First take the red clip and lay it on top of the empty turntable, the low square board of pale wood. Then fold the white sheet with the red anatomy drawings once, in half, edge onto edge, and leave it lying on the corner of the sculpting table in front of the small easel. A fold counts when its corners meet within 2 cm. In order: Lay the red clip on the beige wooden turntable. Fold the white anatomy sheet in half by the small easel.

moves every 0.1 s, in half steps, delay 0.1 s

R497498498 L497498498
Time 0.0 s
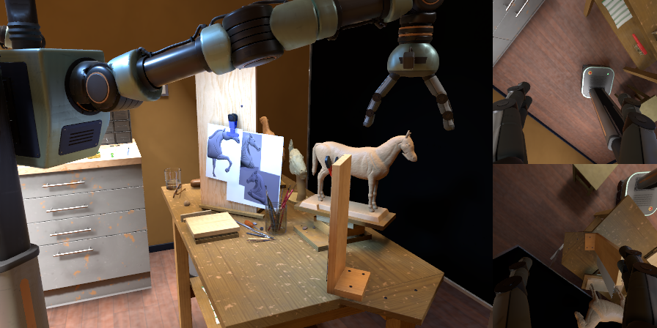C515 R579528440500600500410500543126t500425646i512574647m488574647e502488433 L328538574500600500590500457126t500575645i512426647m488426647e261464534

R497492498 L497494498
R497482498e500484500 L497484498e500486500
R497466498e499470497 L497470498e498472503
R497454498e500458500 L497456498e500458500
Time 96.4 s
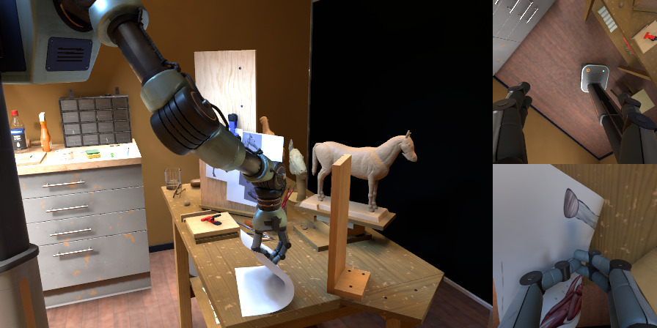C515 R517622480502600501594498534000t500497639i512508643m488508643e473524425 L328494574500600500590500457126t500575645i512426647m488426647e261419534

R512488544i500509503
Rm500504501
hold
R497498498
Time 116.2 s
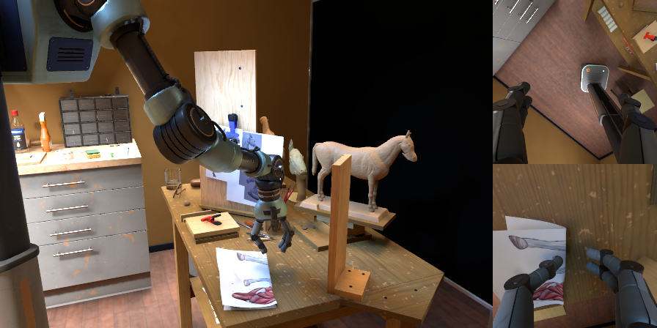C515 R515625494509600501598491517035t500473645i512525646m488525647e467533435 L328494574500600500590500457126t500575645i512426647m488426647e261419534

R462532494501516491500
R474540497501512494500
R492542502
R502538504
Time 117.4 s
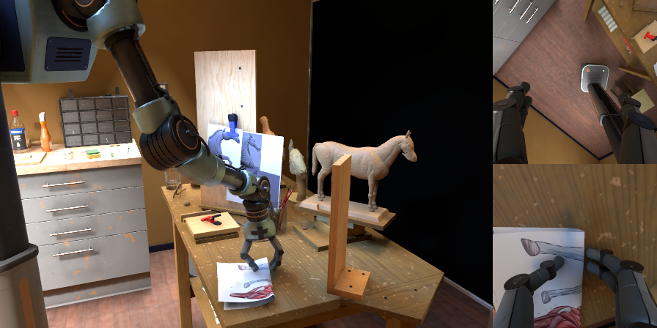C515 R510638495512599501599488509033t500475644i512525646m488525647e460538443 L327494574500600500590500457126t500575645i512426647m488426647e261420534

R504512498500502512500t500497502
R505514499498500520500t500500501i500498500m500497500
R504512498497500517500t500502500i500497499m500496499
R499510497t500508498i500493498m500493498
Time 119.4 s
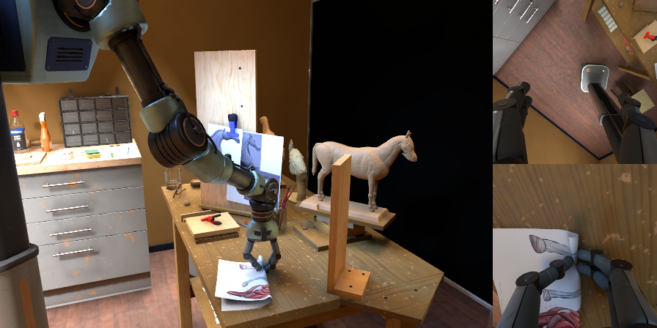C515 R508639495500600500600500508005t500489644i512511645m488511645e463538446 L327494574500600500590500457126t500575645i512426647m488426647e261419534

R499502497t500487502i500511501m500512501
R500500496t500492502i500507501m500507501
R500496496t500487501i500513501m500513501
R498492496t500488501i500511501m500511501
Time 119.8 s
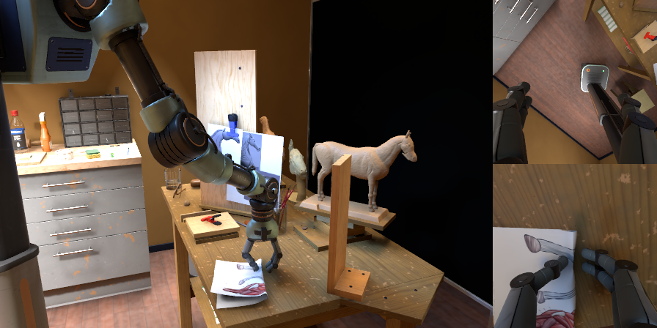C515 R509639495500600500600500508024t500479645i512520646m488520646e463537445 L328494574500600500590500457126t500575645i512426647m488426647e261419534

R498486496t500489500i500506500m500506500
R499480497t500494500i500501500m500501500
R501472498t500501500i500498500m500498500
R501464498t500504500
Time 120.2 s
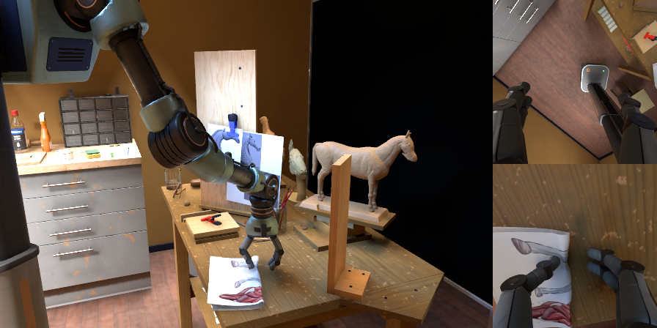C515 R508636495500600500600500508040t500469645i512526647m488526647e463537443 L328494574500600500590500457126t500575645i512426647m488426647e261419534

R499450497
R498440499
R498444499t500501500
R498458499
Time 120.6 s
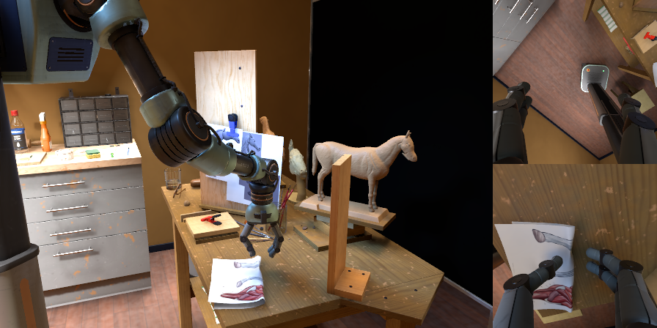C515 R508624495500600500600500509035t500473645i512525647m488525647e466533435 L328494574500600500590500457126t500575645i512426647m488426647e261419534

R499478497
hold
hold
hold
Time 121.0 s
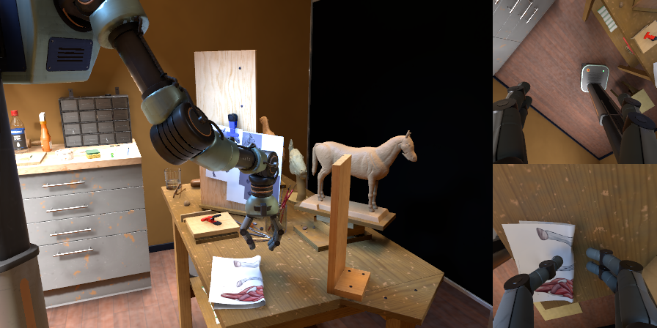C515 R508621494500600500600500508034t500473645i512525647m488525647e467532433 L328494574500600500590500457126t500575645i512426647m488426647e261419534

R500498500
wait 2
R495498501497504498500t500499500i500502500m500502500
R491498504492508493500t500496500i500505500m500505500
R486498508490514490500
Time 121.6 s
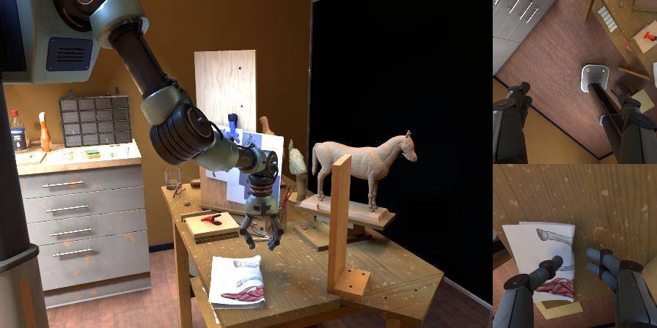C515 R508621495502600498600498506037t500472645i512527647m488527647e466533435 L328494574500600500590500457126t500575645i512426647m488426647e261419534

R483498509488518489500t500496500
R480498511486518488500t500496500i500504500m500504500
R480496511486518488500t500496500i500504500m500504500
R481496510486518488500t500495500i500505500m500505500
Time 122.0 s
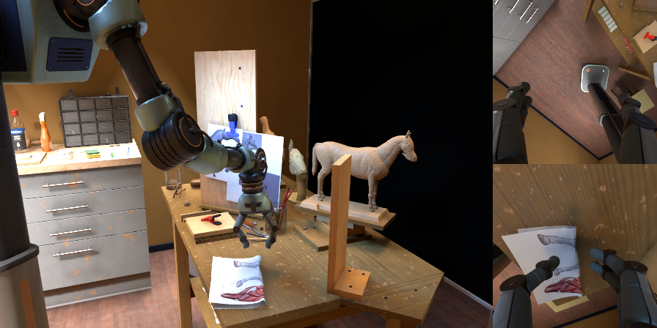C515 R504621497509599488599490493047t500467645i512532647m488532647e460538440 L328494574500600500590500457126t500575645i512426647m488426647e261419534

R481498510486518488500
R482498511486518488500t500494500i500506500m500506500
R482498511486518488500t500496500i500504500m500504500
R482498511485520487500t500494500i500506500m500506500
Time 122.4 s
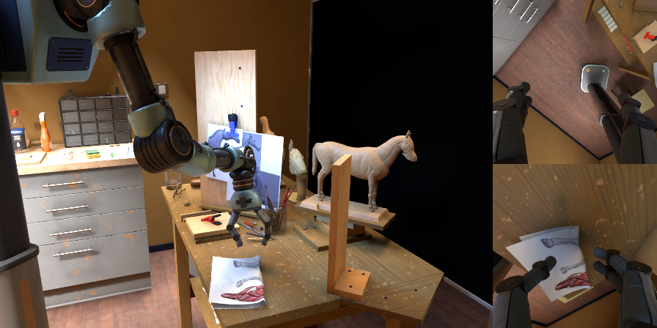C515 R501621499515596477597481483057t500462645i512536647m488536647e455541445 L328494574500600500590500457126t500575645i512426647m488426647e261419534

R482500511485518487500t500497500i500504500m500504500
R482498511486518488500t500494500i500506500m500506500
R483498509486518488500t500496500i500504500m500504500
R482498511486518488500t500494500i500507500m500507500
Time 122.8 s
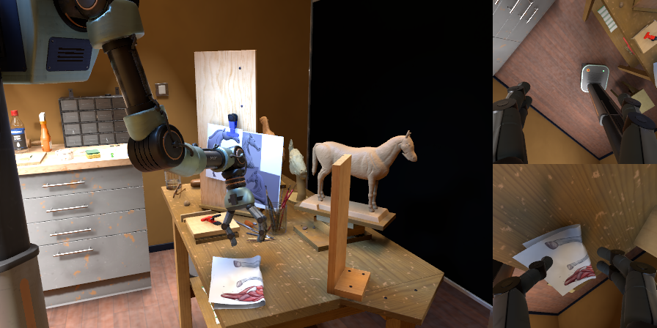C515 R497621502520591464591469471070t500456645i512543647m488543647e448544457 L328494574500600500590500457126t500575645i512426647m488426647e261420534

R482498511486518488500t500497500i500504500m500504500
R481498510486518488500t500494500i500506500m500506500
R482500511486518488500t500496500
R483500509486518488500t500493500i500507500m500507500
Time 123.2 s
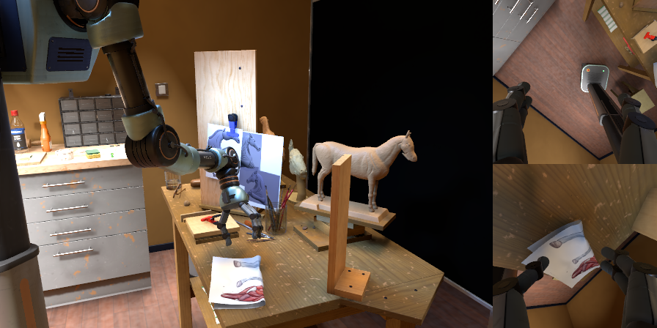C515 R493620504522585452583457464081t500450645i512549647m488549647e444544466 L328494574500600500590500457126t500575645i512426647m488426647e261420534

R485500510486518488500t500497500i500503500m500503500
R484502507487516490500t500494500i500506500m500506500
R487506506489516491500t500497500i500503500m500503500
R488512505491514492500t500495500i500505500m500505500
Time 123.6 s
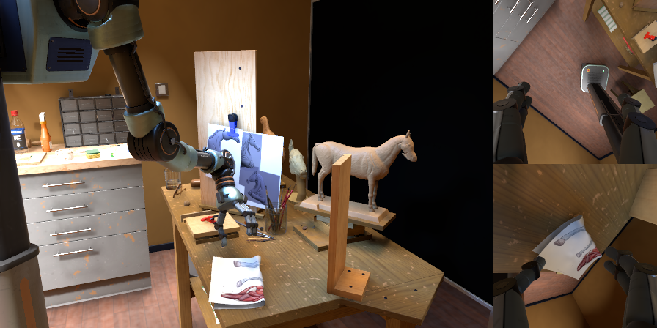C515 R490621506522578441574447458093t500444646i512554647m488554647e443543476 L327494574500600500590500457126t500575645i512426647m488426647e260420534

R490518501492512493500
R493526496496506495500t500497500
R497534494498504496500
R498532492
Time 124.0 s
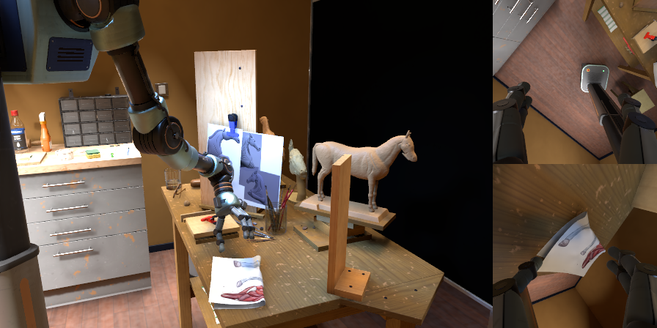C515 R489627506521574436569443457099t500441646i512557647m488557647e445541483 L328494574500600500590500457126t500575645i512426647m488426647e260420534

R501524494
R501514494
hold
hold
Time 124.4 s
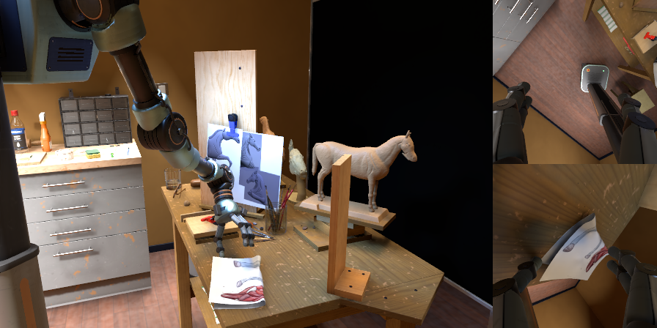C515 R489630505521574436569442456099t500441646i512557647m488557647e446539486 L328494574500600500590500457126t500575645i512426647m488426647e260420534

hold
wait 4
R502500492
R504500486
R503502483
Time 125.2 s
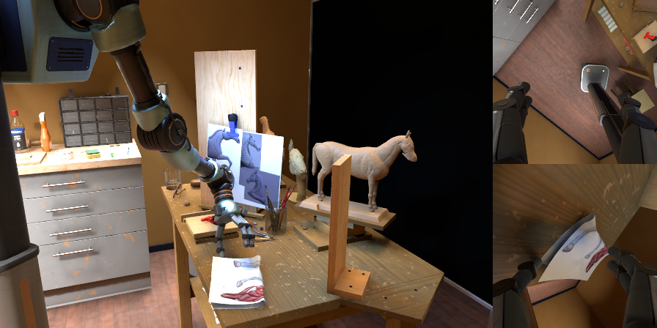C515 R489630504521574436569442456099t500441646i512557647m488557647e446540484 L328494574500600500590500457126t500575645i512426647m488426647e260420534

R502502485
R501504487
R500506488
R500508493
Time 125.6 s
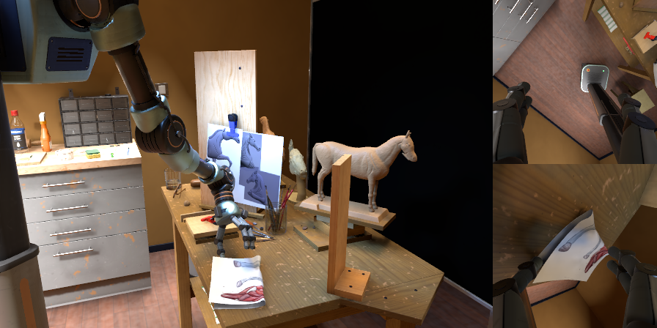C515 R489631502521574437569443456098t500442646i512557647m488557647e446541483 L327494574500600500590500457126t500575645i512426647m488426647e260420534

R500510493
hold
Rt500496500
hold
Rt500495500
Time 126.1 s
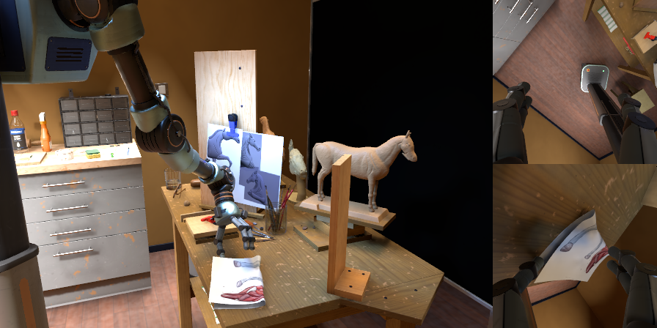C515 R489631503520575437570444456096t500444646i512557647m488557647e446540483 L327494574500600500590500457126t500575645i512426647m488426647e261419534

Rt500494500
hold
R502508489499498497500t500497500i500501500m500501500
R502512489503498499500t500502500i500498500m500498500
R501514487509498501500t500507500i500495500m500494500
R502516485517496503500t500515501i500488501m500488501
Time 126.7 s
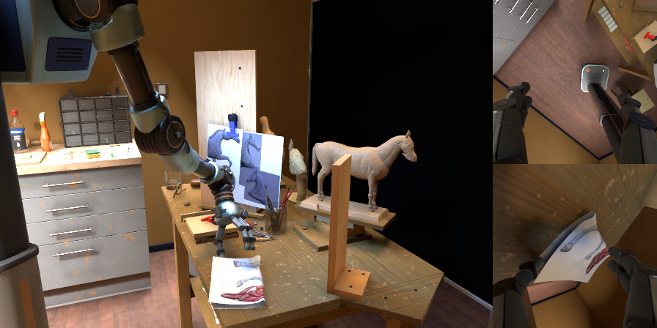C515 R489632503520577440571446454094t500446646i512557647m488557647e446542479 L327494574500600500590500457126t500575645i512426647m488426647e261419534

R505516484521496503500t500516500i500487501m500487501
R504514486525496505500t500520498i500483500m500483500
R502510489528496504500t500512498i500488499m500488499
R500508493528496504500t500487500i500506499m500506499
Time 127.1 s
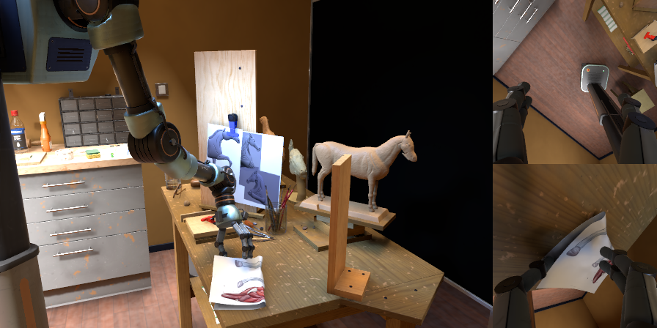C515 R489635501518587454574457448057t500466645i512540648m488540648e444545466 L328494574500600500590500457126t500575645i512426647m488426647e261420534

R497508494528498504500t500490501i500503499m500503499
R497508494529498505500t500486500i500508499m500508499
R495514493528500507500t500490501i500501500m500501500
R497514494527500506500t500487500i500502500m500503500
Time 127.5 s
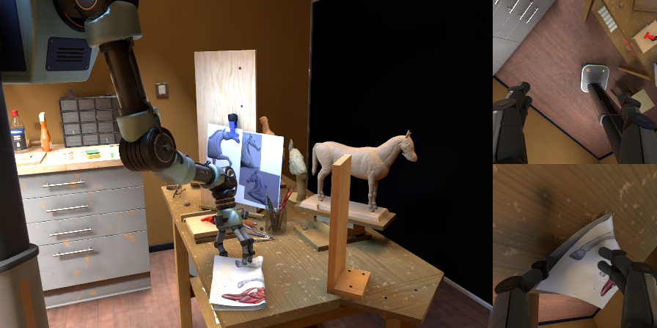C515 R489636500516595473576471442065t500462645i512544647m488544646e444545453 L327494574500600500590500457126t500575645i512426647m488426647e260420534

R497514494524502507500t500485500m500501500
R499514495521502508500t500484500
R500514493517500507500t500485501
R499514495511500509500t500486501
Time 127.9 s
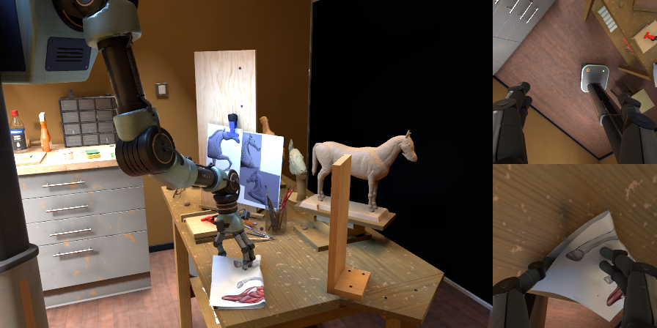C515 R489638499511599491577486438072t500456644i512545647m488545647e447543444 L327494573500600500590500457126t500575645i512426647m488426647e261420534

R498514496508502509500t500488501
R499514497506502510500
R499514497505500507500t500499500i500498500m500498500
R499512497502500504500t500507500i500495500m500495500
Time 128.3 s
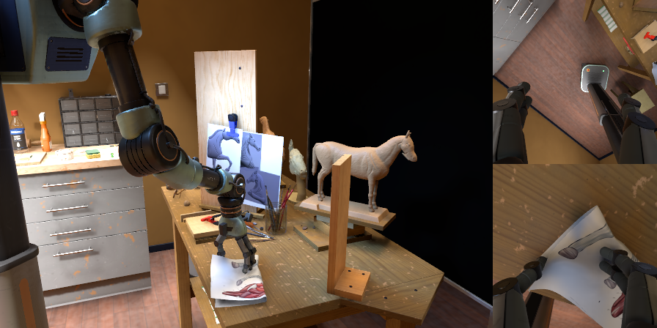C515 R489639499503600498578496437078t500449646i512545647m488545646e450542442 L327494573500600500590500457126t500575645i512426647m488426647e261420534

Rt500511500i500493500m500492500
Rt500511500
Rt500509500m500495500
Rt500507500
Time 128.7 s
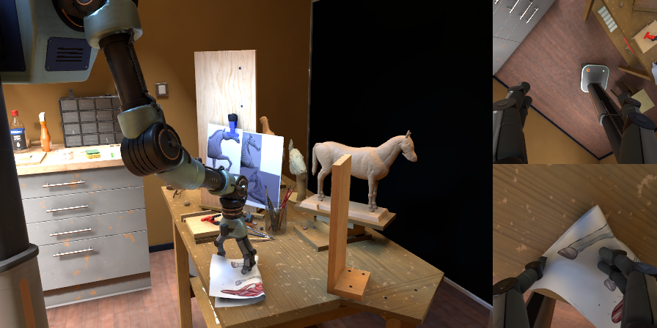C515 R489639500502600499578498437072t500453645i512542647m488541647e450542442 L327494574500600500590500457126t500575645i512426647m488426647e261419534

Rt500505500i500497500
Rt500504500i500498500m500498500
R501510494499500502500i500499500m500499500
Rt500503500
R505512496499492502500t500502500i500501500m500501500
